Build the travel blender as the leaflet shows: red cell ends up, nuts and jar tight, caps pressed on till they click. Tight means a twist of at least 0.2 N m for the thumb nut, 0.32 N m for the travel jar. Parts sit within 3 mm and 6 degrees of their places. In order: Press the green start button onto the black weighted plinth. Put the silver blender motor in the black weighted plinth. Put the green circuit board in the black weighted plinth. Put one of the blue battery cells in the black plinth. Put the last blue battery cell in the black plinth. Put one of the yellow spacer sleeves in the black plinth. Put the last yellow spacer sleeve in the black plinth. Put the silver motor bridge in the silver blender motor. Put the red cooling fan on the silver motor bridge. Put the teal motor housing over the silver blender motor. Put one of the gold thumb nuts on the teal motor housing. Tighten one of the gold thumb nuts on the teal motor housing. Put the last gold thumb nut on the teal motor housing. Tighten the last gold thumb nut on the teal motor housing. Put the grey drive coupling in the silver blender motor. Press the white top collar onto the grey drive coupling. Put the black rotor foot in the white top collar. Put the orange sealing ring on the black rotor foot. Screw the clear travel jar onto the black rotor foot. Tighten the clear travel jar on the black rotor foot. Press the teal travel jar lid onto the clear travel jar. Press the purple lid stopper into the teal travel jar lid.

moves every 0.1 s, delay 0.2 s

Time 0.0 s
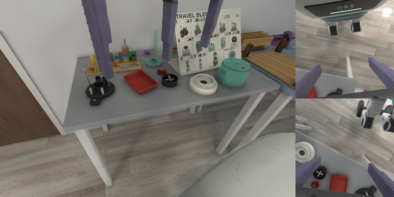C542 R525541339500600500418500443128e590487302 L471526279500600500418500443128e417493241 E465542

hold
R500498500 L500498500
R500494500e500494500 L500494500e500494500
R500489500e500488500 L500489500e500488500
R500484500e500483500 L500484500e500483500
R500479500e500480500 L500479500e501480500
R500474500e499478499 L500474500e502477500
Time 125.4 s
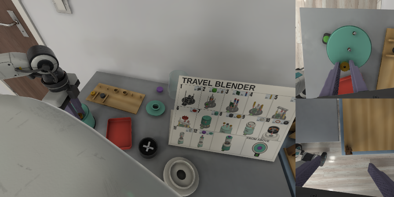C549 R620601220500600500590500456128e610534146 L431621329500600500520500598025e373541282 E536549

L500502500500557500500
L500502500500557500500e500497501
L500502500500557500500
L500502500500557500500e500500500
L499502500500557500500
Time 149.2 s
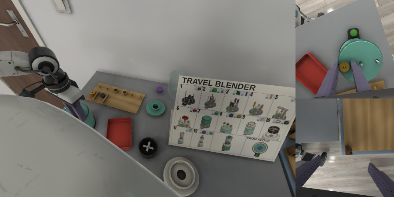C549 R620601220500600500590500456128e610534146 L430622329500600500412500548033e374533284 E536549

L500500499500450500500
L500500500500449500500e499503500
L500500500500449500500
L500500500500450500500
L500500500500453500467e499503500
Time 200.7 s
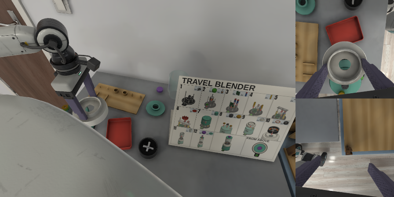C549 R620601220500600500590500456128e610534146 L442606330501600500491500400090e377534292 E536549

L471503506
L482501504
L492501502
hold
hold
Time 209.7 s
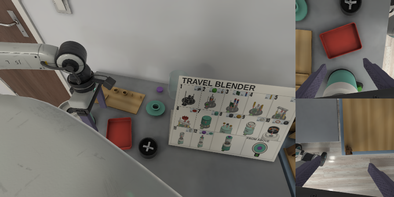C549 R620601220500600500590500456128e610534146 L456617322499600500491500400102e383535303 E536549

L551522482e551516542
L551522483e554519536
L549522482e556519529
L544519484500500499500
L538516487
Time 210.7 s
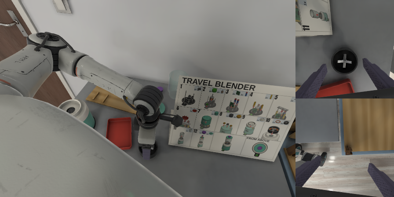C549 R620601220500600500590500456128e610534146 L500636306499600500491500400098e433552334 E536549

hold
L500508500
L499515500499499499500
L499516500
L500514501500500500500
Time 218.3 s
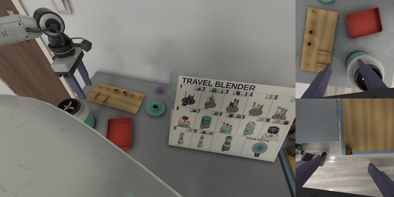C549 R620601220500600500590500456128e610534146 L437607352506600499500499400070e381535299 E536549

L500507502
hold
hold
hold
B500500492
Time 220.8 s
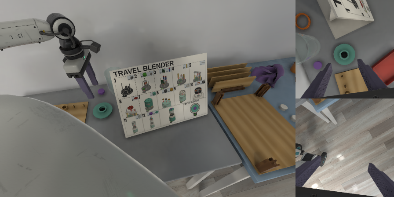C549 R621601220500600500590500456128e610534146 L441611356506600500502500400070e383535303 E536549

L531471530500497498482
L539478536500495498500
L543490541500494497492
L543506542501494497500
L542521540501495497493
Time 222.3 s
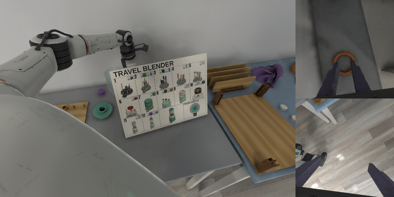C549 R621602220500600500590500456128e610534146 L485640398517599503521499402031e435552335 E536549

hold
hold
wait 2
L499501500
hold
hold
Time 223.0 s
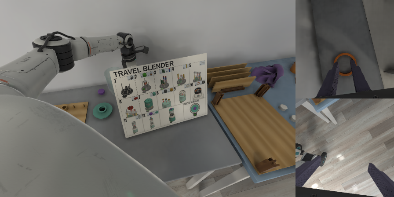C549 R621602220500600500590500456128e610534146 L486641398517599504521500402031e436553335 E536549

hold
L500507500500499500494
L499514500
L500516500
L500513500500500499504
L500508500
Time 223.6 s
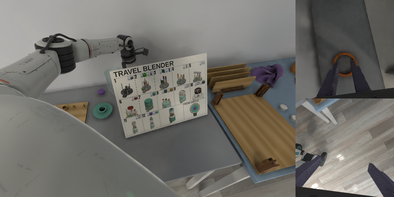C549 R621602220500600500590500456128e610534146 L485644398517599504522500402031e437555334 E536549

L501504500500500500526
hold
L500502500
hold
hold
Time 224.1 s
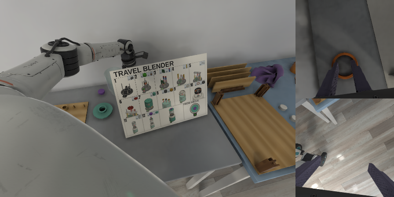C549 R621602220500600500590500456128e610534146 L485648399517598504522500402033e439557334 E536549

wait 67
L500494500
L500484500
L500467500
L500454500
L500446500
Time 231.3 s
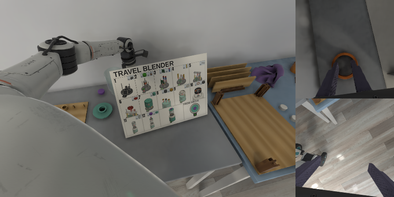C549 R621602220500600500590500456128e610534146 L485645398517598504522500402033e437555334 E536549

L500444499
L499447500
L497453499
L490468495
L480484489
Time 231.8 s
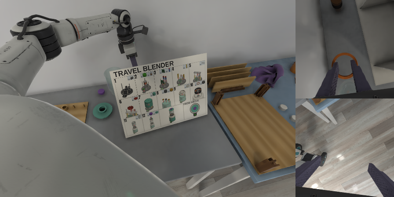C549 R621602220500600500590500456128e610534146 L485616399517598504522500402033e430543335 E536549

L466497482
L456503476
L453504469
L455503464
L459502459
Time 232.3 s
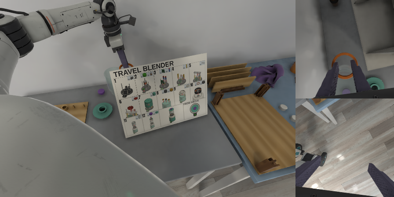C549 R621602220500600500590500456128e610534146 L471608391517598504522500403033e413539329 E536549

L464502455
L472507456
L479514458
Re500501500 L486525457e479497471
L492534455
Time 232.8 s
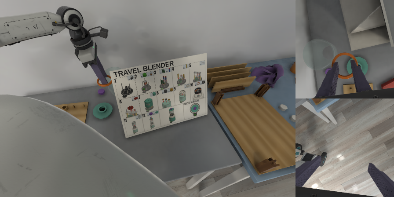C549 R621602220500600500590500456128e610534146 L450609368517598505522501403033e388536310 E536549

L497536455
L499536454
L503535454
L506533454
L507529458
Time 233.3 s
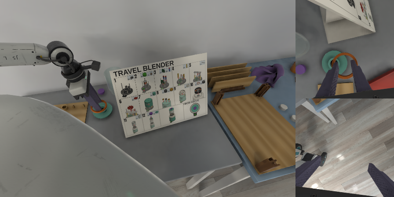C549 R621601220500600500590500456128e610534146 L445627343517598504522500402033e380533297 E536549

L507524465
L505518477
L502512488
L501506495
L501501498500500499500
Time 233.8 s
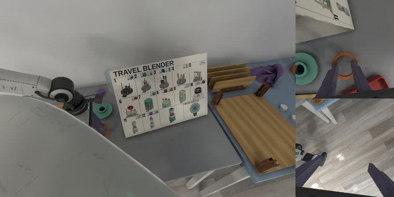C549 R621601220500600500590500456128e610534146 L449642323517598504522500402033e380532297 E536549

hold
hold
hold
hold
L500500501
hold
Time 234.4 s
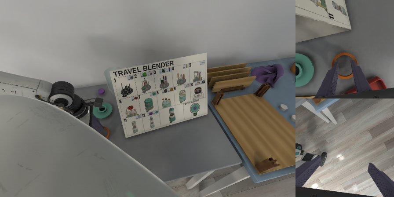C549 R621601220500600500590500456128e610534146 L449643322518598504522500402033e380532298 E536549

hold
L500500500
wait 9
L500506500
L500511500
L500510500
L499507500
L500505500
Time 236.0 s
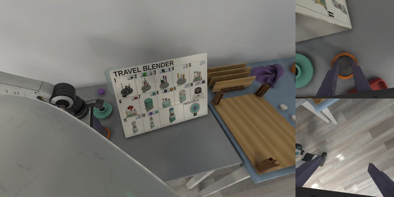C549 R621601220500600500590500456128e610534146 L449645322518598504522500402034e381533299 E536549

L500503500
L500502500
hold
hold
hold
hold
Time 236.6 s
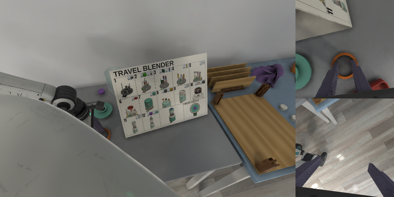C549 R621601220500600500590500456128e610534146 L449648322518598504522500402033e382534301 E536549

hold
hold
L500502500500499501490
hold
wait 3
L500499500
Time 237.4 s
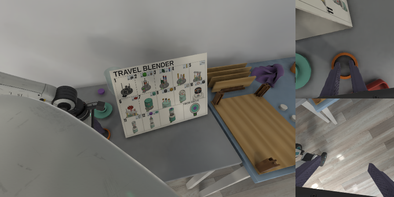C549 R621601220500600500590500456128e610534146 L449648322517598504523500403023e382534301 E536549

hold
hold
L500492500501501500504
L500483500501500499500
L500479500501499498500e490495482
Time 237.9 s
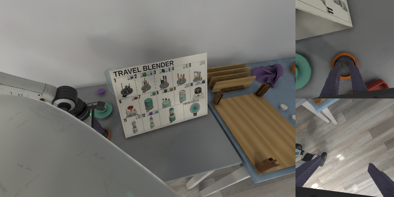C549 R621601220500600500590500456128e610534146 L449648322517598504523500403023e382534301 E536549

L501480500501498495500
L502489501502496489500
L503499500504494483500
L503503501506492481500
L502502501506492482503
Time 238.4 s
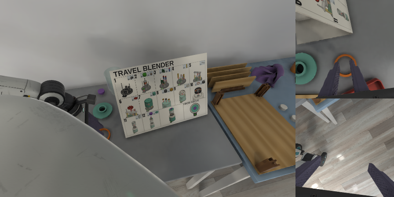C549 R621601220500600500590500456128e610534146 L450639322529595508527500404027e377530291 E536549

L501501501505494485500
L501501502505496489500
L500501502503497494500
L500500500
hold
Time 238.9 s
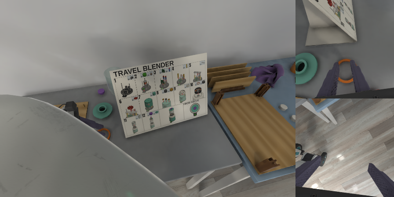C549 R621601220500600500590500456128e610534146 L450640323553582522538501408030e375526284 E536549

hold
L500507500500500500503
L500513499499501500500
L500514500
L500512500
L500507500500500501495
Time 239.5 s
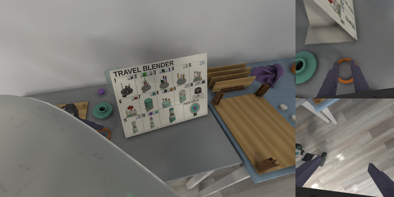C549 R621601220500600500590500456128e610534146 L450643323553582522538500408030e375528286 E536549

L499503500500499501517
L500501500
hold
hold
hold
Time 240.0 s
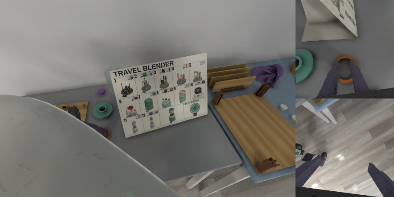C549 R621601220500600500590500456128e610534146 L450647323553582522539500408028e374532285 E536549

hold
hold
hold
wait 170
R498495504500498500500 L500492500
R495487509500496500500 L501481500500501500500
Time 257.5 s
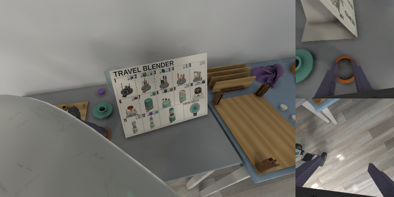C549 R621601220500600500590500456128e610534146 L450647322553582522539500408036e374532284 E536549

R490477517500492500500 L506465499500502500500
R486468525500489500500e516527533 L512452500500503500500e503464490
R484462529500487500500e519525546 L516445499500504500500e501467480
R483459531500486500500e518511551 L521444498500505499500
R484463528499487500500e515491545 L531448498500507499500
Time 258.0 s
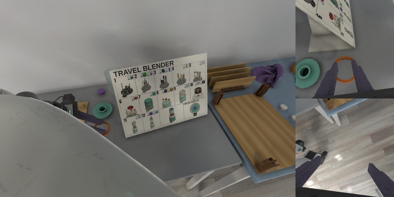C549 R615589229500600500595500469128e615542155 L454629322553582520535500407037e375520282 E536549

R487469523499489500500e511479531 L541456498500509499500
R492479516500493500500e506481518 L551472497500512500500
R495487509500496501500e502488510 L558487496500513500500
R498494505500498501500e501494504 L556498496500512499500
R499499502 L548504497500511499500
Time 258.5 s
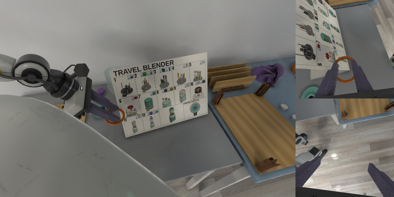C549 R609572242501600500599499488128e622537175 L475605321555583511519500402036e375517281 E536549

L534505498500508499500
L520503499501504499500
L509501499
hold
L500500500500500500500
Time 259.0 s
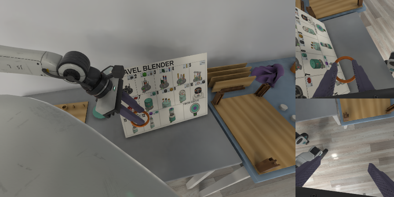C549 R608571242500600500599500490128e622536176 L495608319557582502504500400040e385533305 E536549

hold
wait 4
B500500501
B500500504
B500500510
B500500517
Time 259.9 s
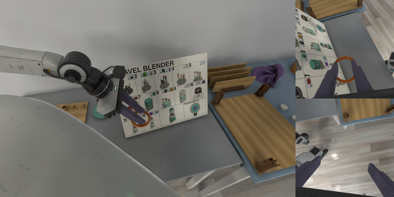C549 R608571242500600500599500490128e622536176 L495608319557582502504500400036e385533306 E536549

B500500523
R500500501 B500500529
B500500534
L499500500 B500500540
B500500546
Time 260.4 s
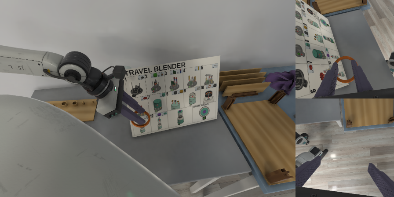C549 R608571242500600500599500490128e621536174 L495608319557582502504500400036e386533307 E536549

B500500551
B500500555
B500500560
B500500564
B500500568
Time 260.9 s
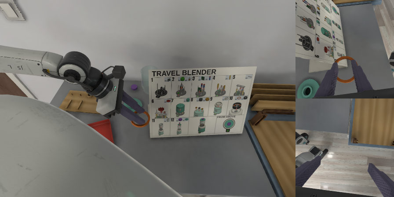C549 R608572242500600500599500490128e621536173 L495607319557582502504500400036e387533308 E536549

R500500501 B500500571
B500500574
L499500500 B500500576
B500500579
L500500500 B500500581
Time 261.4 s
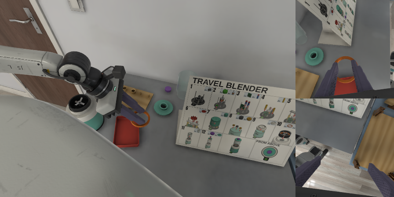C549 R608572243500600499599500490128e621537173 L495607319557582502504500400036e388533308 E536549

B500500581
B500500582
B500500582
B500500582
B500500581
